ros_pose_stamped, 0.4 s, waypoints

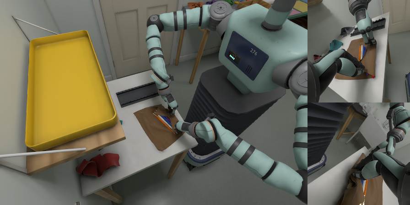R 395 -29 33, -1 0 -100, -19 98 0, 0, tips 12 33 104, 18 43 105, 3 41 104. L 401 89 40, -18 -18 -97, -72 69 0, 0, tips 12 -35 104, 18 -42 106, 3 -41 105. Base. Camera 676 337 709, -26 -53 -80, -91 40 3
right_pose: {position: {x: 0.3945, y: -0.0292, z: 0.0329}, orientation: {x: 0.097, y: -0.995, z: -0.001, w: 0.003}}
right_gripper: {position: 0.0000}
right_thumb: {thumb_x: 0.0122, thumb_y: 0.0332, thumb_z: 0.1043}
right_index: {index_x: 0.0177, index_y: 0.0429, index_z: 0.1054}
right_middle: {middle_x: 0.0029, middle_y: 0.0411, middle_z: 0.1043}
left_pose: {position: {x: 0.4009, y: 0.0893, z: 0.0398}, orientation: {x: 0.388, y: -0.913, z: 0.050, w: 0.119}}
left_gripper: {position: 0.0000}
left_thumb: {thumb_x: 0.0123, thumb_y: -0.0348, thumb_z: 0.1043}
left_index: {index_x: 0.0180, index_y: -0.0422, index_z: 0.1055}
left_middle: {middle_x: 0.0033, middle_y: -0.0411, middle_z: 0.1051}
base: {forward: 0.0000, left: 0.0000, turn_left: 0.000}

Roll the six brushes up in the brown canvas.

right_pose: {position: {x: 0.3946, y: -0.0291, z: 0.0330}, orientation: {x: 0.097, y: -0.995, z: -0.001, w: 0.003}}
right_thumb: {thumb_x: 0.0144, thumb_y: 0.0479, thumb_z: 0.0987}
right_index: {index_x: 0.0170, index_y: 0.0332, index_z: 0.1014}
right_middle: {middle_x: 0.0034, middle_y: 0.0381, middle_z: 0.1026}
left_pose: {position: {x: 0.4011, y: 0.0821, z: 0.0316}, orientation: {x: 0.387, y: -0.913, z: 0.051, w: 0.120}}
left_thumb: {thumb_x: 0.0136, thumb_y: -0.0382, thumb_z: 0.1037}
left_index: {index_x: 0.0169, index_y: -0.0387, index_z: 0.1046}
left_middle: {middle_x: 0.0034, middle_y: -0.0404, middle_z: 0.1048}
base: {forward: -0.0001, left: 0.0000, turn_left: 0.000}
